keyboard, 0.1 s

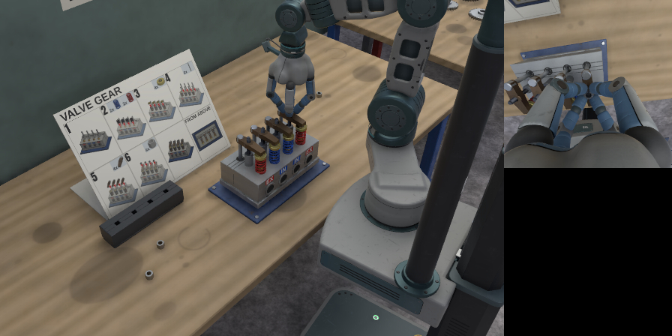R 91 801 1133, 0 100 0, 99 0 -12, 13, tips 0 -15 157, 17 0 157, 0 17 157, -15 0 157. Base. Camera 996, -1 67 75, 100 1 0

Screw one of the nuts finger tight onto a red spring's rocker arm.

> e3 x12
